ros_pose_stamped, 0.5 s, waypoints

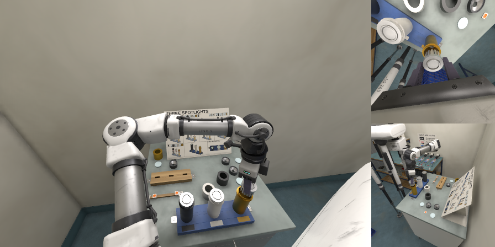R 370 -369 1082, -15 -8 -99, 39 -92 1, 48. Base. Camera 248 -44 1487, 75 -42 -51, -49 -87 0
pose: {position: {x: 0.3700, y: -0.3686, z: 1.0819}, orientation: {x: 0.976, y: 0.200, z: -0.084, w: 0.022}}
gripper: {position: 0.0479}
base: {forward: 0.0000, left: 0.0000, turn_left: 0.000}

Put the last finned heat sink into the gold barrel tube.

pose: {position: {x: 0.3719, y: -0.3653, z: 1.0752}, orientation: {x: 0.976, y: 0.200, z: -0.084, w: 0.022}}
gripper: {position: 0.0380}
